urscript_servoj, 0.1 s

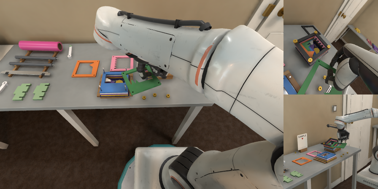R joints -38 -13 118 -71 106 79, 424 108 894, 3 -2 -100, 37 -93 3, 1, tips 25 51 155, 26 83 156, 9 64 89, -14 60 80, -31 59 73. Torso joints 273. Base. Head 0 54. Camera 13 156 1330, 58 0 -81, 0 -100 0
servoj([-0.6713, -0.2246, 2.0509, -1.2359, 1.8535, 1.3829])
rq_move(254)
set_thumb([0.025, 0.051, 0.155])
set_index([0.026, 0.083, 0.156])
set_middle([0.009, 0.064, 0.089])
set_ring([-0.014, 0.060, 0.080])
set_little([-0.031, 0.059, 0.073])
set_torso([0.273])
set_base([0.000, 0.000, 0.0000])
set_head([-0.0014, 0.9487])

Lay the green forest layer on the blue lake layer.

servoj([-0.7473, -0.0686, 1.8977, -1.2446, 2.0129, 1.4847])
rq_move(255)
set_thumb([0.026, 0.062, 0.149])
set_index([0.027, 0.072, 0.151])
set_ring([-0.014, 0.061, 0.079])
set_little([-0.030, 0.059, 0.073])
